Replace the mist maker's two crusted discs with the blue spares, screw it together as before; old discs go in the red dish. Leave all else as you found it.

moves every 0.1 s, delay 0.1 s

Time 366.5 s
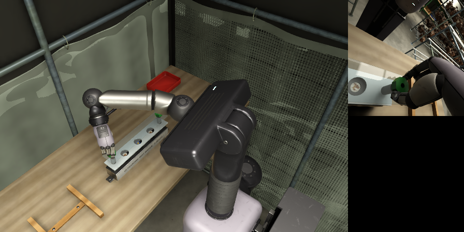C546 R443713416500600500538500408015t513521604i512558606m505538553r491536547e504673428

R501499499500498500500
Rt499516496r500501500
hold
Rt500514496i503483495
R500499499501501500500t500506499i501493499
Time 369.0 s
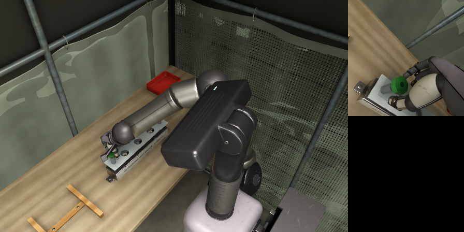C546 R443712416500600500440500580027t513512605i513567605m505536562r491534555e521629400

R500499498500569501500e455516470
R500500497500568501500
R500500498500568500500e457528487
R500500498500568500500
R500500498500568500500e463536502
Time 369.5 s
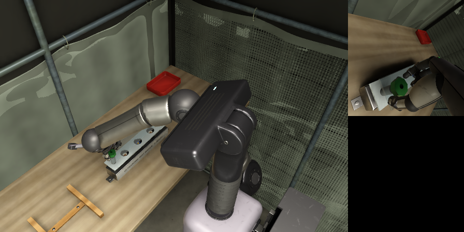C546 R443712416499600500534500594027t513512605i513567605m505536562r491534555e503635388

R501500498500562500500
R501500498500542499500
hold
hold
R501499499500502500500
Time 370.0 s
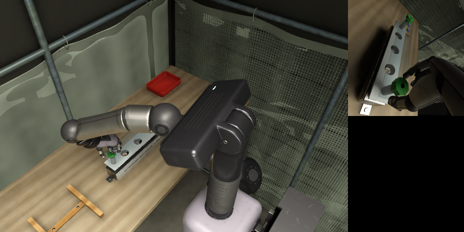C546 R442713416500600500589500546027t513512605i513567605m505536562r491534555e492646390

hold
Rt500502500i500499500
R500499500500499500500t500510500i500490500
R500499500500497500500t500512500i500488500
R500499500500482500500t500512500i500489500
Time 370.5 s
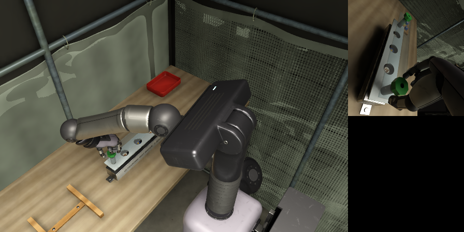C546 R443712416500600500590500544024t513514605i513564605m505536562r491534555e491647390

R501499500500462500500t500504500i500493500e518478494
R501499499500445500500t500506498i501494498r500500499
R501499499500436500500t501513496i502487496m500500498r500500497e535465498
R501499499500432500500t501518495i503485495m500500497
R500499499500431500500e543470512
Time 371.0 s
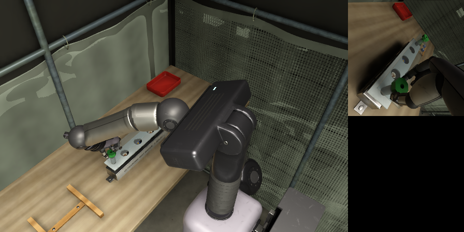C546 R443712416500600500556500583015t513519605i512557605m506536562r491534554e499639388

R501499499501431500500t501519494i503484495m500500497r500500498
R501499499500431500500m500500497r500500498e546482528
R501499499500431500500t501519495r500500498
R500499499500431500500m500500497r500500498e546498548
R501499499500431500500
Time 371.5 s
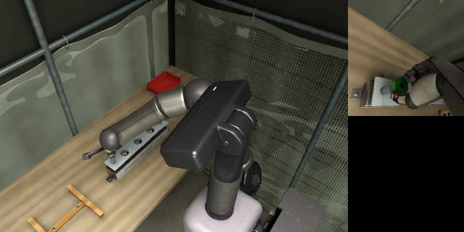C546 R443712416500600500462500593014t513520604i514557605m506536557r491534551e516629395

R501499498500432500500t500518495m500500498r500501498e543525568
R500499499500434500500e540543576
R500499499500437501500i502482495m500501498r500501498
R500499500500439501500
R500499501500440501500
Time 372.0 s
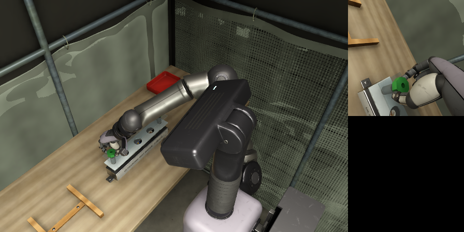C546 R443712415501600500403501522014t511522604i513559605m506537554r491535548e533639422

R500499501500439500500
R500499500500437500500
R501499500500433500500
R501499500500431501500e461536505
R501499499500430501500t503516495m500501500r500501499
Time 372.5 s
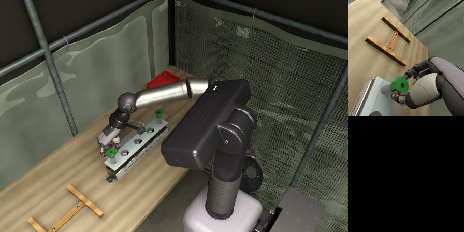C546 R443712416501600501420501440014t512521604i513558605m506537553r491535547e533662437

R500499499499430501500
R500499499500430500500
R501499499500430500500e441514472
R501498499500436500500
R501498499500455499500
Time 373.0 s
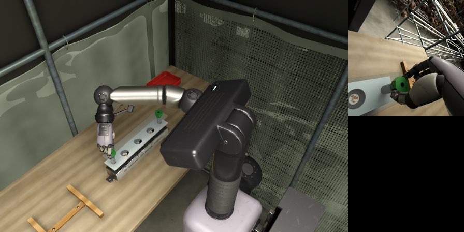C546 R442712416499600501506501400014t514522604i513559605m506538553r491536546e511671432

R501498499500476499500
Rt500516495i502481494
R502499499
hold
Rt500516496i502483495
